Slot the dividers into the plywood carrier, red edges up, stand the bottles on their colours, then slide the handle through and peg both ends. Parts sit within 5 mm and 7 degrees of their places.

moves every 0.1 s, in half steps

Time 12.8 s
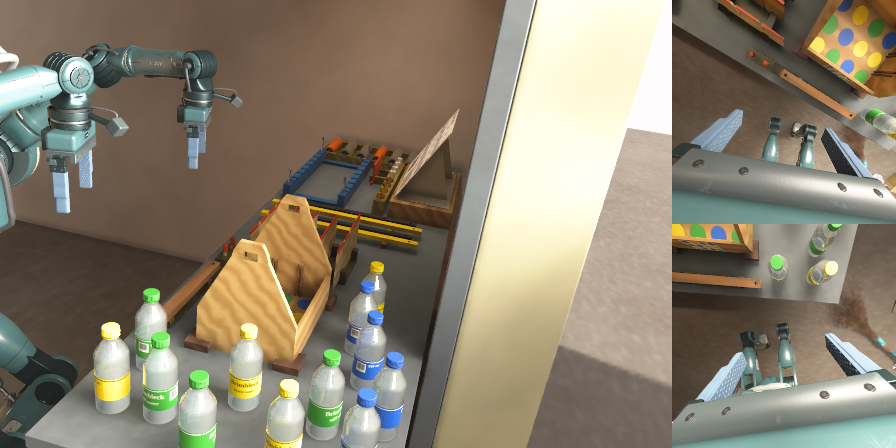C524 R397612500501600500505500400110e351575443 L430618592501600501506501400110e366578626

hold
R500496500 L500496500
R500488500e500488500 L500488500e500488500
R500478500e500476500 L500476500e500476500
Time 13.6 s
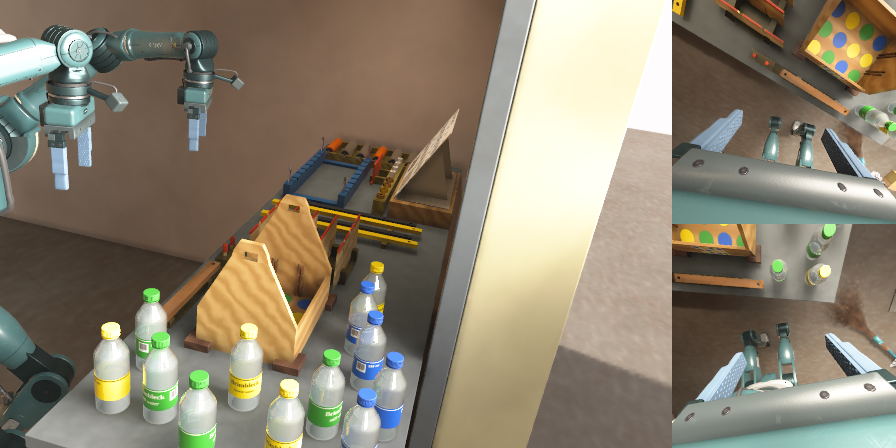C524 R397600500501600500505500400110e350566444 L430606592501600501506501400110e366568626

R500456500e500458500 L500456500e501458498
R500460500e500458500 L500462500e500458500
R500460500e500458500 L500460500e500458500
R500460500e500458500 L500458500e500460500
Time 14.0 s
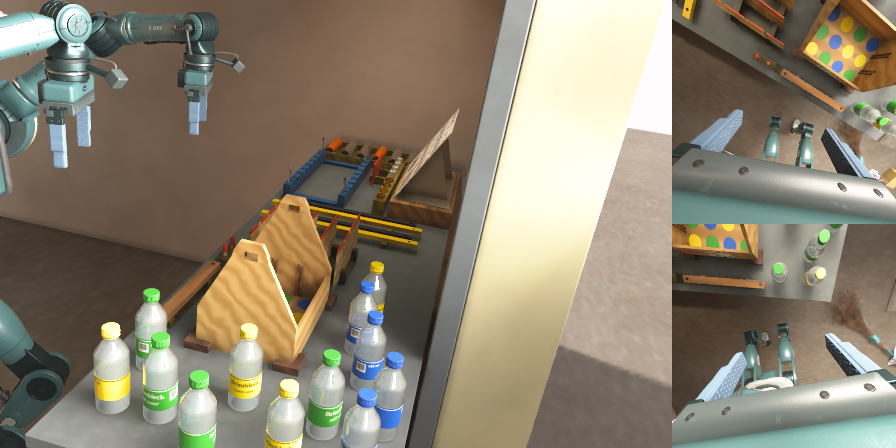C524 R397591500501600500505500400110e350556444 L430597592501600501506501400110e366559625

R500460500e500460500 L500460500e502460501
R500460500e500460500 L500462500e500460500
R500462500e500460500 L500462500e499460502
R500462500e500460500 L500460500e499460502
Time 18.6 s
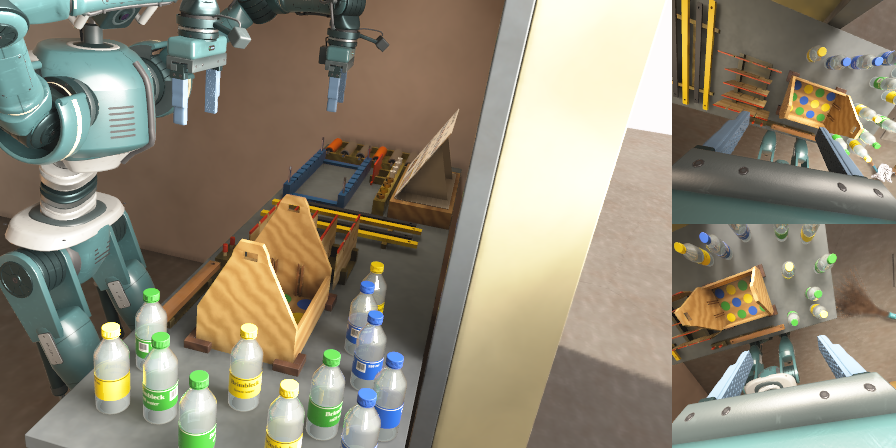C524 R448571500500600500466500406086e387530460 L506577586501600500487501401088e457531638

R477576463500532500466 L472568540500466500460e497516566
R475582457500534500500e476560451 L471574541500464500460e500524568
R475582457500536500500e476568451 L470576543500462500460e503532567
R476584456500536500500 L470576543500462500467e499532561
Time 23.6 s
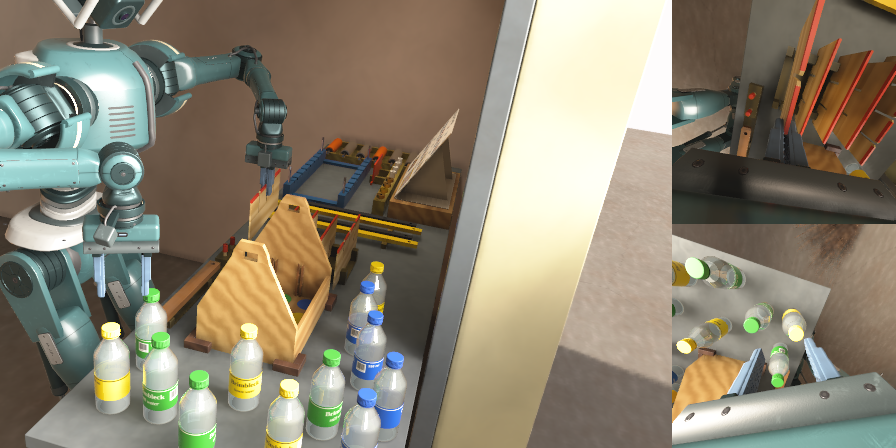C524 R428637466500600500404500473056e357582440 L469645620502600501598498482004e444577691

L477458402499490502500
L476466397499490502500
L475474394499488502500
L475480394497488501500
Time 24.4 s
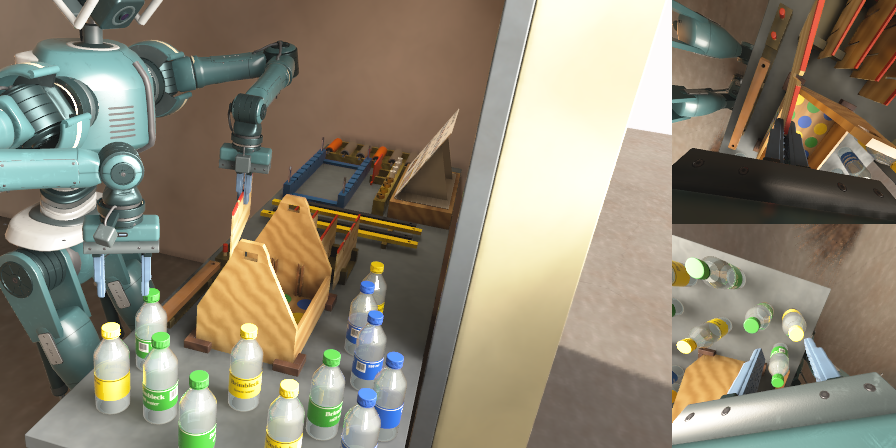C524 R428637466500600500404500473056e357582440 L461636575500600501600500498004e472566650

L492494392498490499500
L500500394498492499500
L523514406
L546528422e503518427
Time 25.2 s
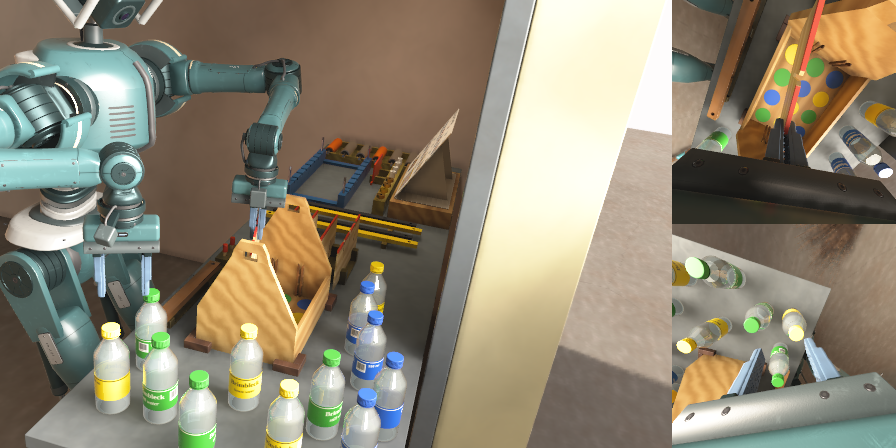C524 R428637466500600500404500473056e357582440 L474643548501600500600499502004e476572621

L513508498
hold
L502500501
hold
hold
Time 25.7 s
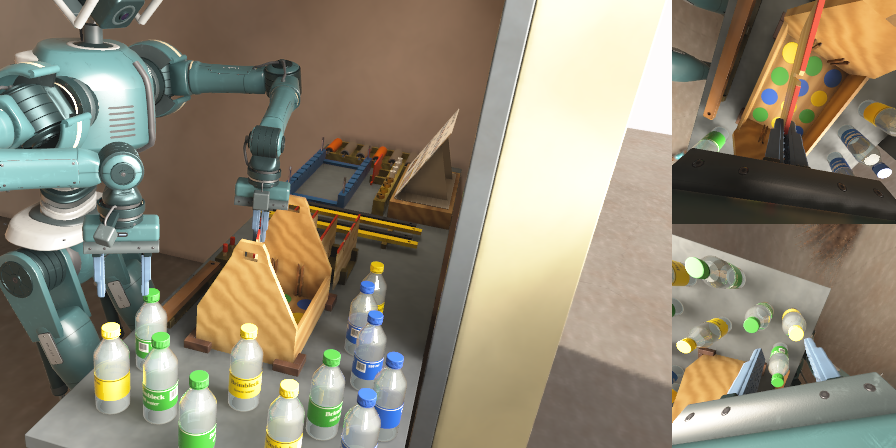C524 R428637466500600500404500473056e357582440 L475644548501600500600499502004e476573620

L500502500500504500500
L500506500500510500500
L501510503500518500500
L501514503500526500500
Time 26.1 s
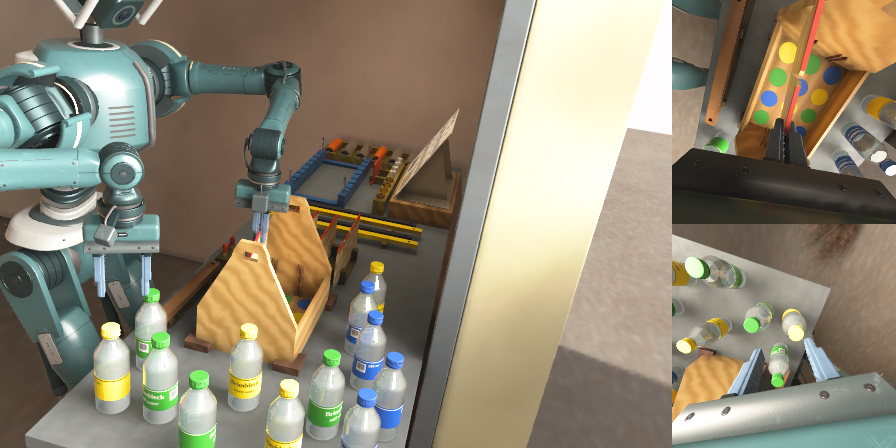C524 R428637466500600500404500473056e357582440 L475646549501600500600499492004e476574620

L499516502500530500500
L499520502501528498500
L499526502500520500500
L499532502
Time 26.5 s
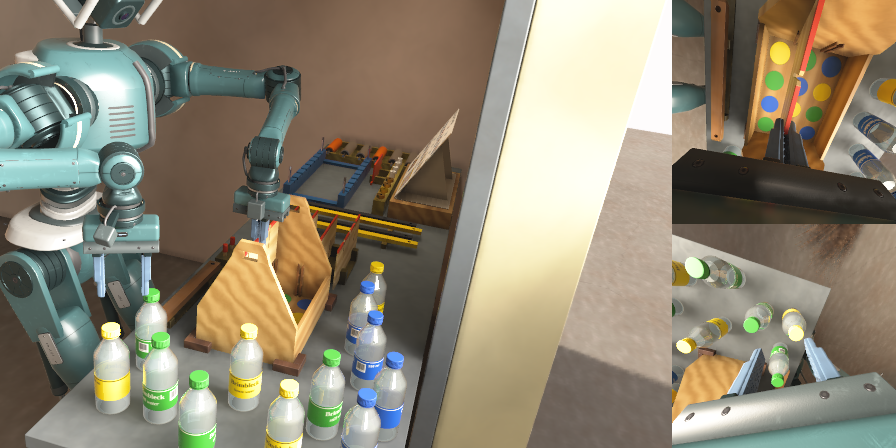C524 R428637466500600500404500473056e357582440 L475651549501600501597499475004e476576620

L500532500
L500528500
L500516500
hold
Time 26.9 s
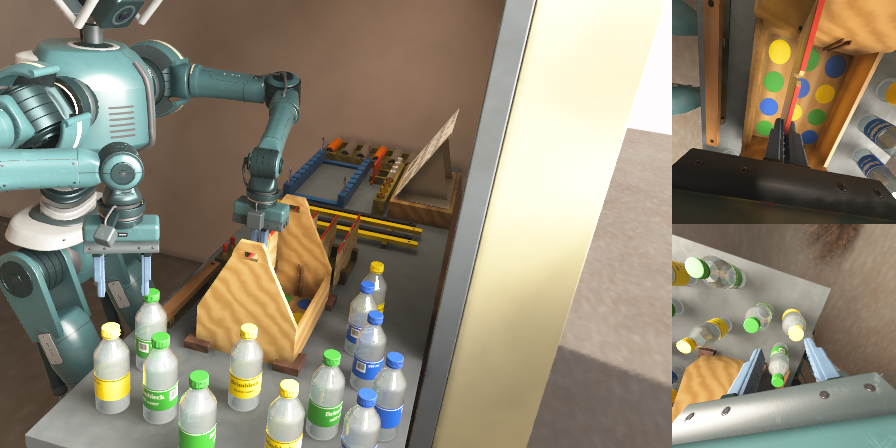C524 R428637466500600500404500473056e357582440 L475656549501600501597499475004e476580620

L500500500
hold
L500502500
L500512500
L500526500
L500544500
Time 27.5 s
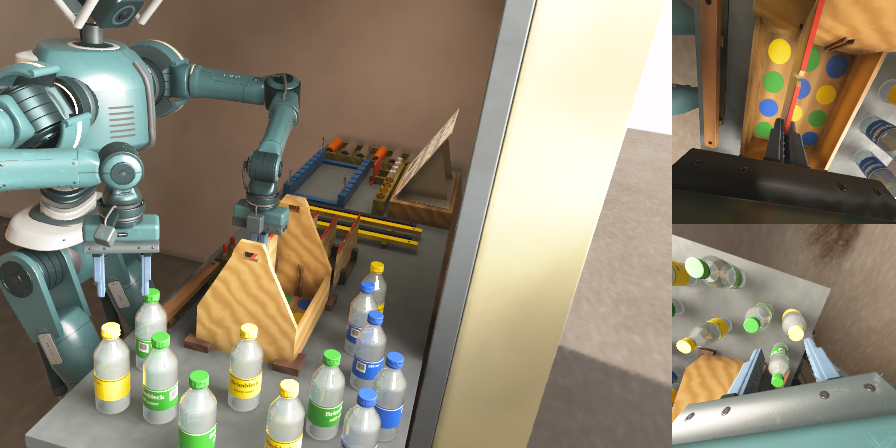C524 R428637466500600500404500473056e357582440 L475659549501600501597499475004e476581619

L500556500501502498500
L500556500
L500546500
L500532500
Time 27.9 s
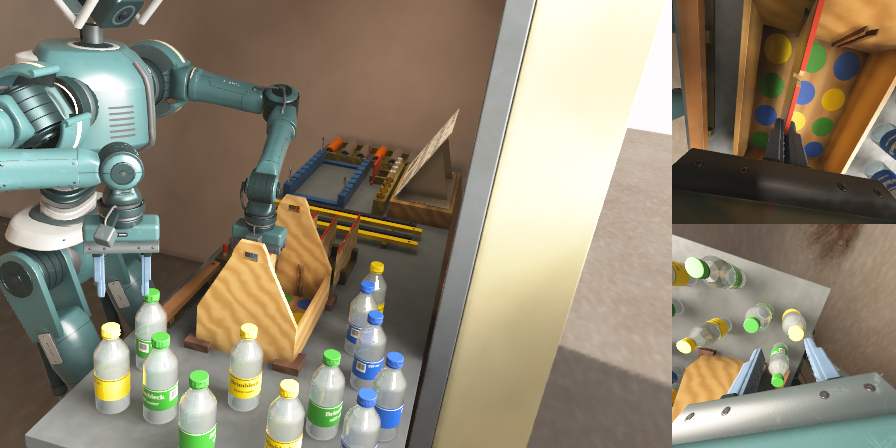C524 R428637466500600500404500473056e357582440 L475670549502600501597499475004e475588617

L500520500
hold
hold
hold
L500502500500500500529
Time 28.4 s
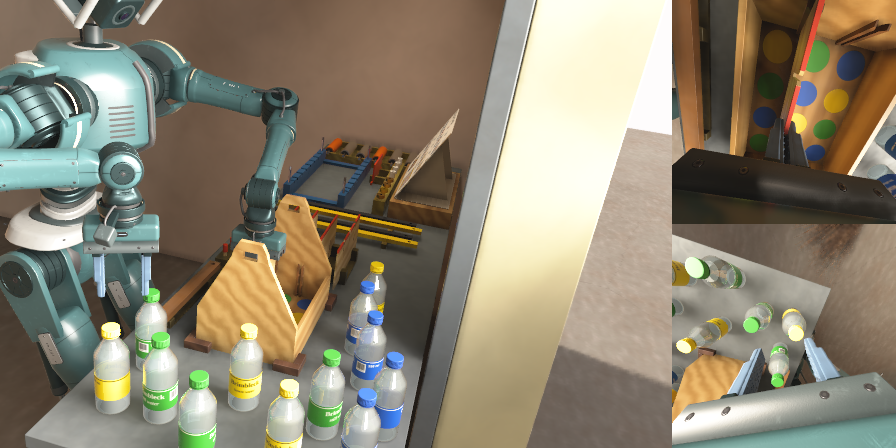C524 R428637466500600500404500473056e357582440 L475672549502600501597499475004e475589617

hold
hold
hold
L499500502
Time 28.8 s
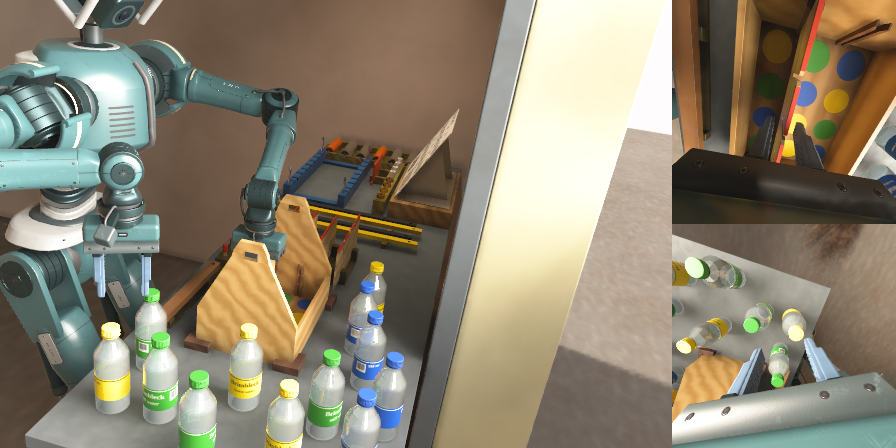C524 R428637466500600500404500473056e357582440 L475673549502600501597499475032e475589617

hold
L500492500
L501478498
L503454499
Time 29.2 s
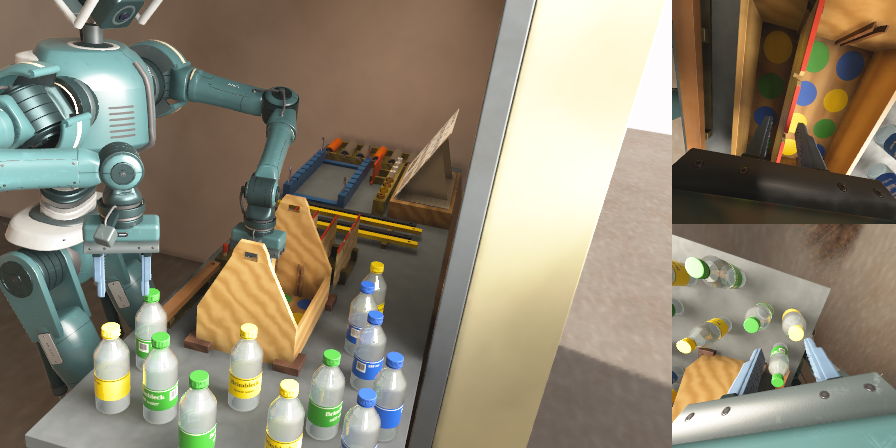C524 R428637466500600500404500473056e357582440 L475671549502600501597499475033e475588617

L506426501e504454514
L519412508e503446520
L539410516e502450526
L561422526e500458534
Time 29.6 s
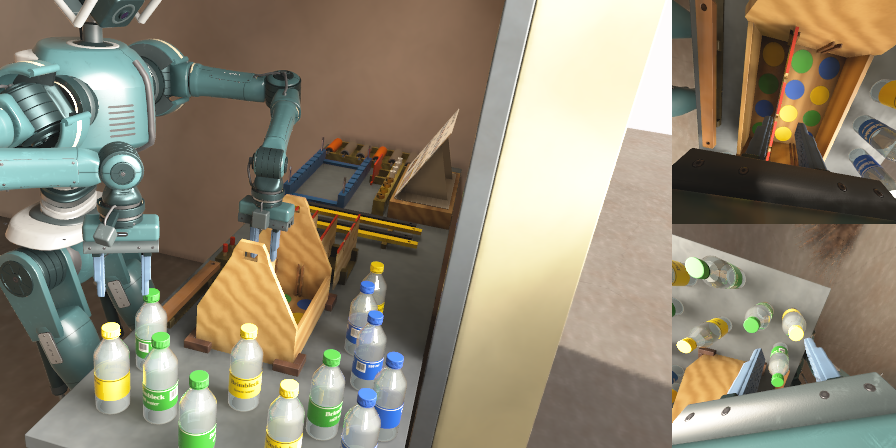C524 R428637466500600500404500473056e357582440 L479653551502600501597498475033e476578622

L579440535
L592458540
L596474544
L595486551
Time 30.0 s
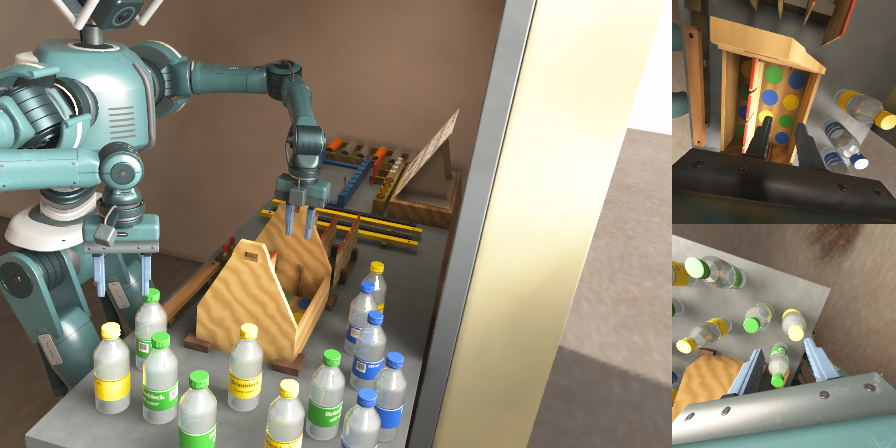C524 R428637466500600500404500473056e357582440 L498643559502600501597499475033e476574628

L592494560
L585502570
L573512580
L560520588
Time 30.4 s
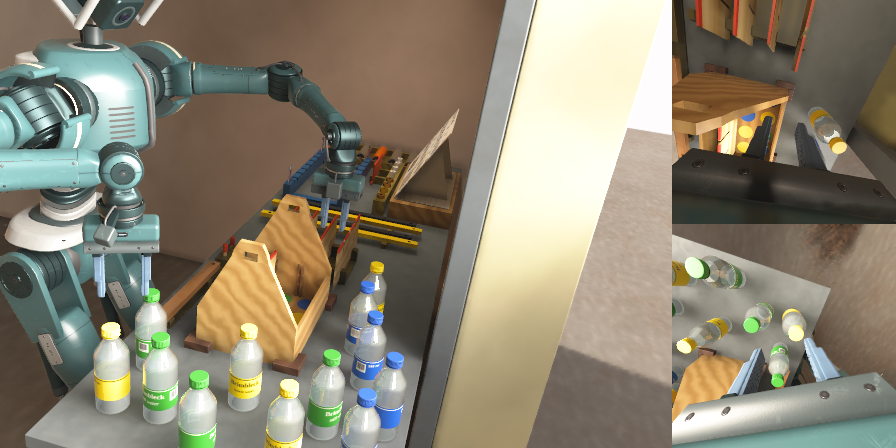C524 R428637466500600500404500473056e357582440 L516643574501600501597499475033e476576635

L544528596
L529534599
L515540601500500500500
L510542600e480510567
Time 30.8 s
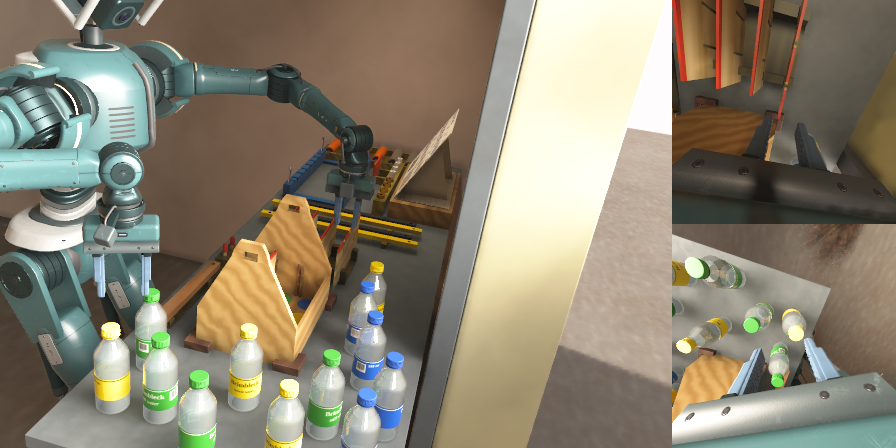C524 R428637466500600500404500473056e357582440 L523650595501600501597499475033e473580649

L511542599
L514540589
L517536575
L517526554
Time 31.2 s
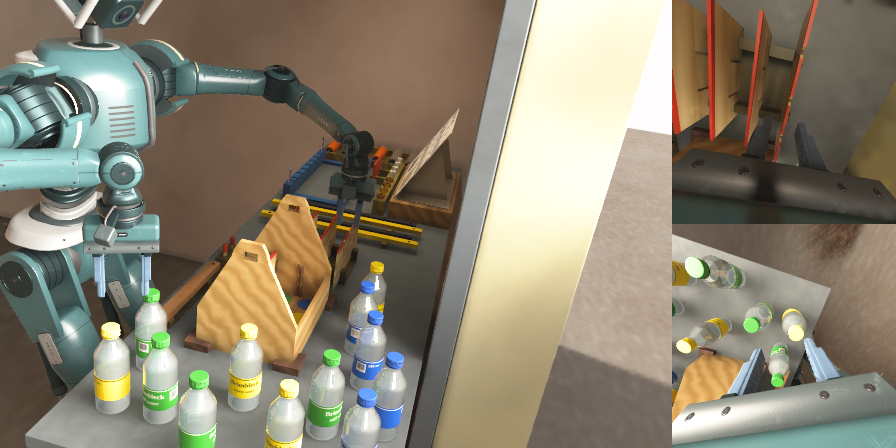C524 R428637466500600500404500473056e357582440 L526659614501600501597499475033e470583659

L513516534
L508508515
L503504506
hold
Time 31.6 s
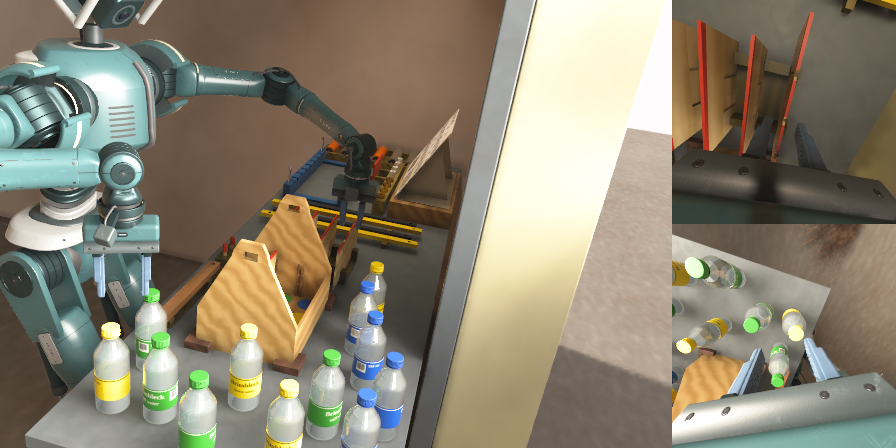C524 R428637466500600500404500473056e357582440 L528661619501600501597499475033e469585660

hold
hold
L500508500
L500520500
L500538500
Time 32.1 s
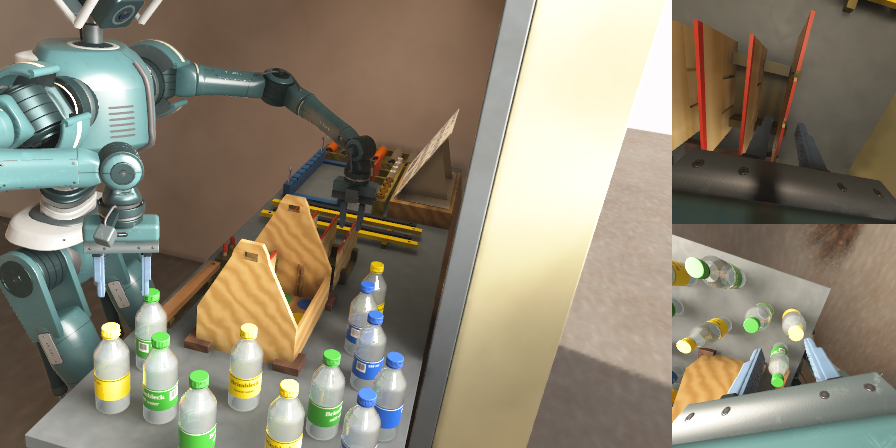C524 R428637466500600500404500473056e357582440 L528663619501600501597499475033e469586660

L501546498
L500540500
L500526500
L500512500
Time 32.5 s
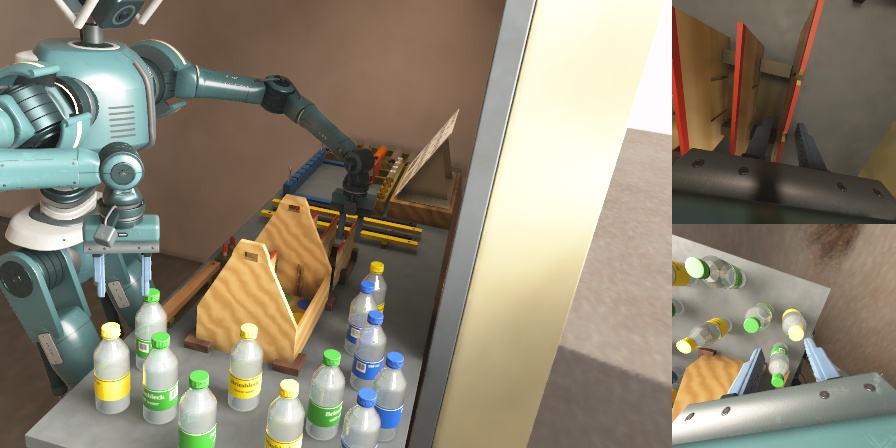C524 R428637466500600500404500473056e357582440 L528671619501600501597499475033e470590658

hold
hold
L500500500499500502468
hold
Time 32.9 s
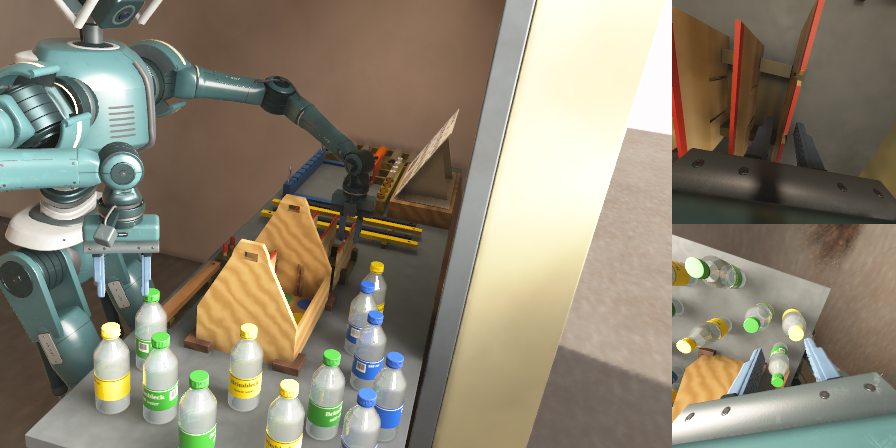C524 R428637466500600500404500473056e357582440 L528672619501600500597500475025e470590657

hold
hold
hold
hold
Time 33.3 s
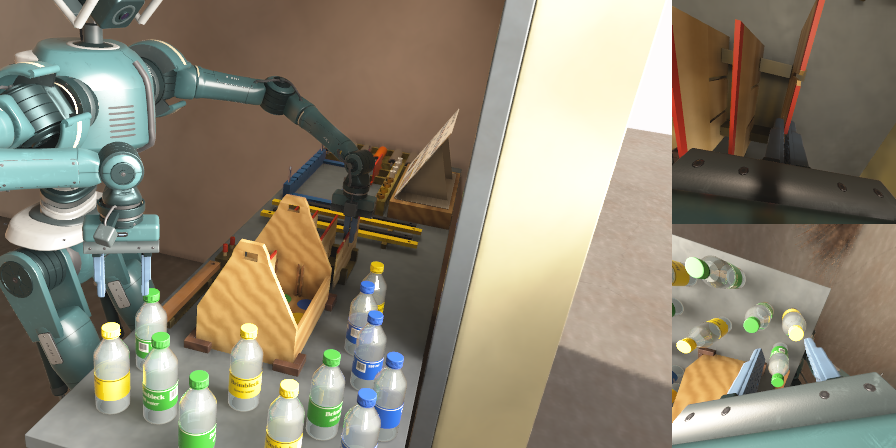C524 R428637466500600500404500473056e357582440 L528672619500600500597500475004e470590657

L500498500
L500486500
L500470500501500498500
L501444498
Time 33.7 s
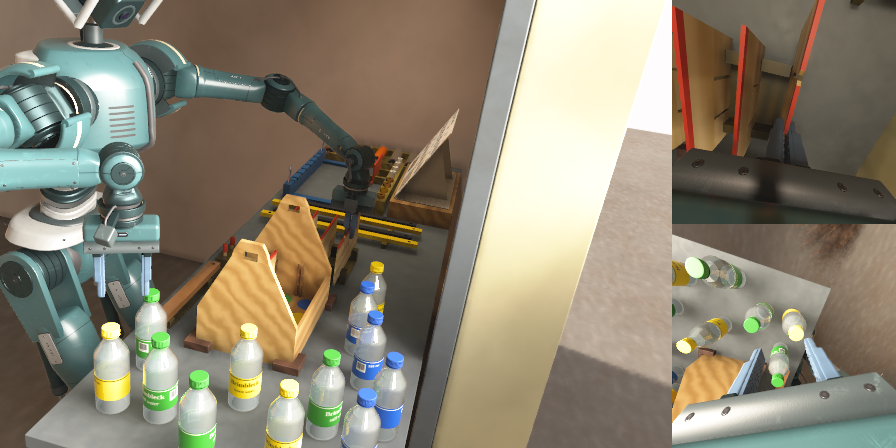C524 R428637466500600500404500473056e357582440 L528667619501600501597499475004e470588658

L500420496
L499408481499504502500
L495406463499506502500e505456491
L493410444500506500500e509456478
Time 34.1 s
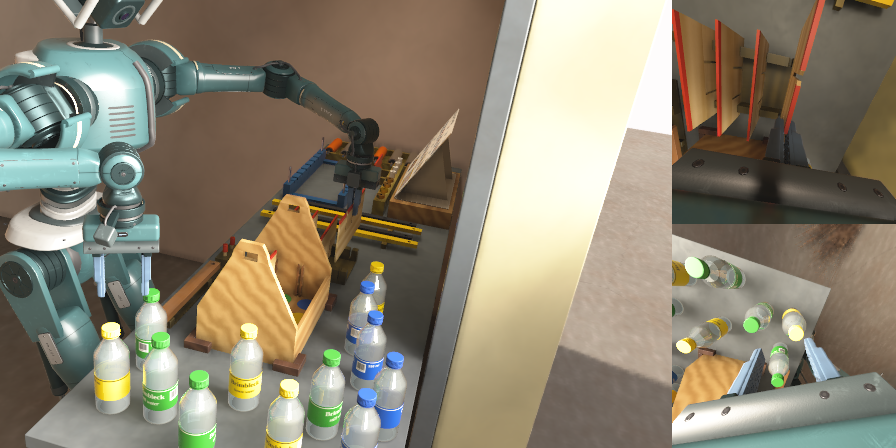C524 R428637466500600500404500473056e357582440 L527648613501600500596499472004e470580659

L491418432500508500500e510458469
L489428422500508500500
L489434417500506500500
L490438413500506500500
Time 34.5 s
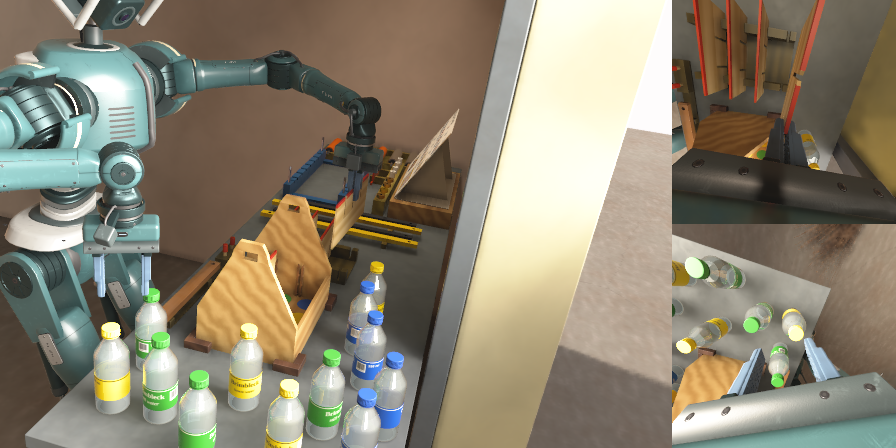C524 R428637466500600500404500473056e357582440 L525632597501600501594499467004e472572651

L488442412500506500500
L487446409500508500500
L487448409500508500500
L483450407500506500500
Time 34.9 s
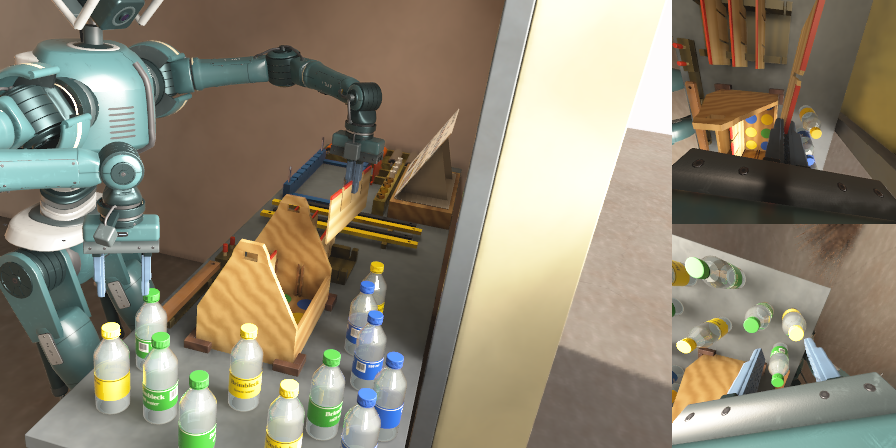C524 R428637466500600500404500473056e357582440 L523622579501600501593499462004e475567636

L480450406500506500500
L475454405498506499500
L470460407498506499500
L459470410500508500500
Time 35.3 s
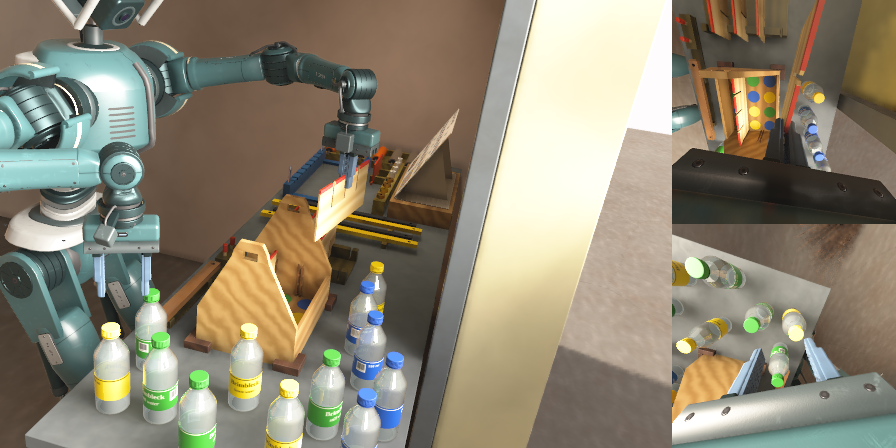C524 R428637466500600500404500473056e357582440 L516611557502600501591499458004e474563619

L448482414500508500500
L433508435500506500500
L424536460500506500500
L426562486500508500500e507512524
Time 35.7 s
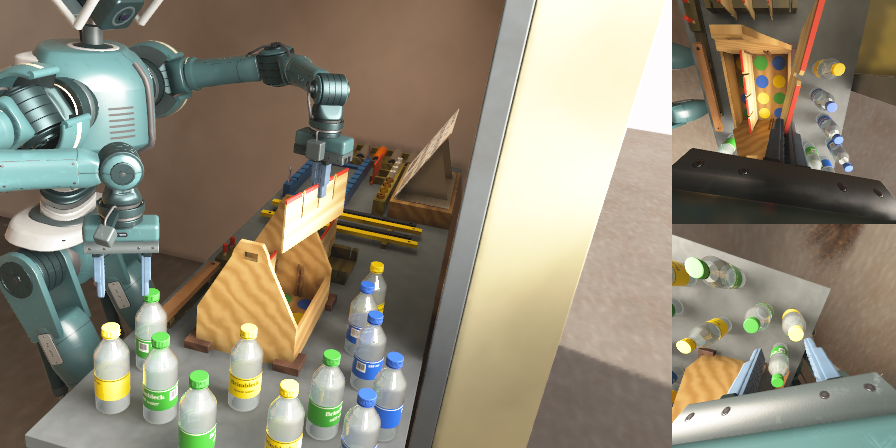C524 R428637466500600500404500473056e357582440 L502615544502600501588499453004e472563612

L435578499499506502500e510518528
L449590502499504502500
L465592502499504502500
L480584503
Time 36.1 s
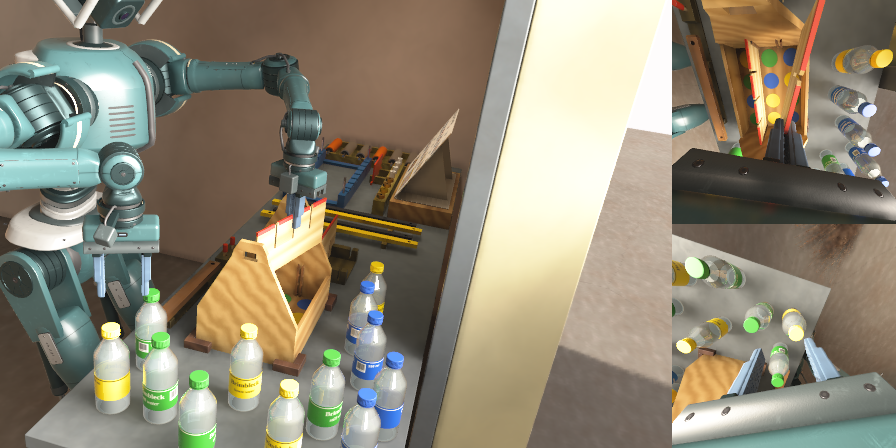C524 R428637466500600500404500473056e357582440 L492634545501600500586499450004e475569616

L490568502
L496548500
L498528499
L500512500
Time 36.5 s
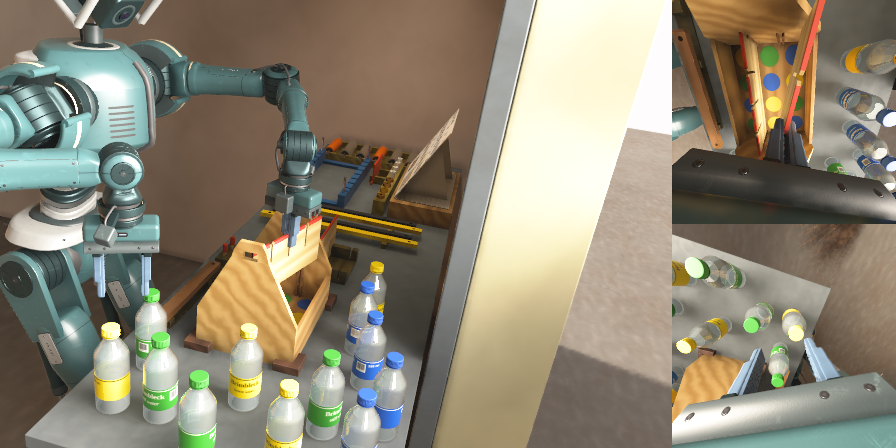C524 R428637466500600500404500473056e357582440 L491644545501600500586499450004e475574616

hold
hold
L500502500500496500500
L500504500500490500500
L500510500500482500500
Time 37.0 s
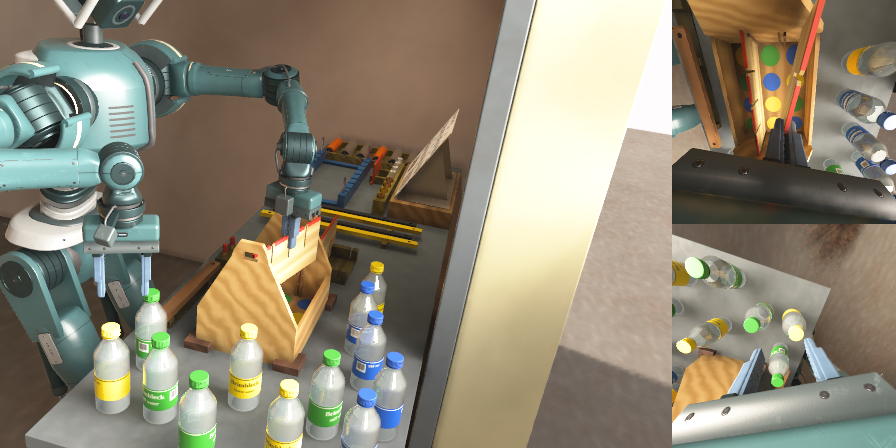C524 R428637466500600500404500473056e357582440 L491644545501600500588499453004e475575616

L500514500500474500500
L499516502500470500500
L500518500499472497500
L500526500499482497500
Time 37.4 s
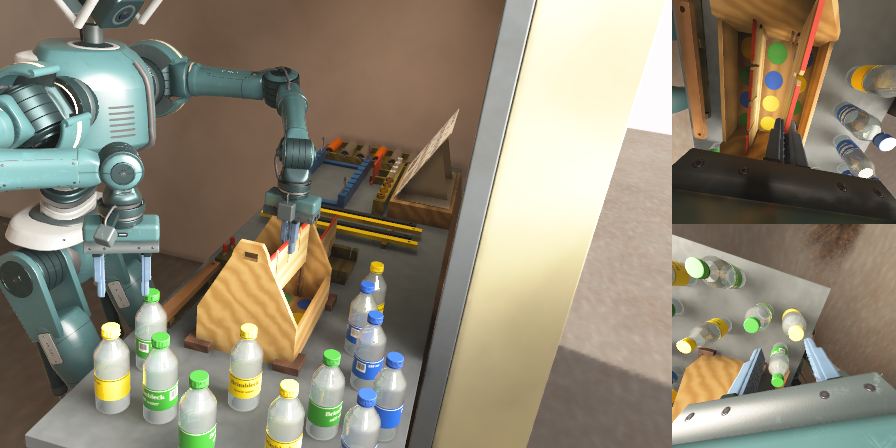C524 R428637466500600500404500473056e357582440 L491647545501600500595499469004e475576616

L500532500
L500532500
L500528500500500500500
L500516500
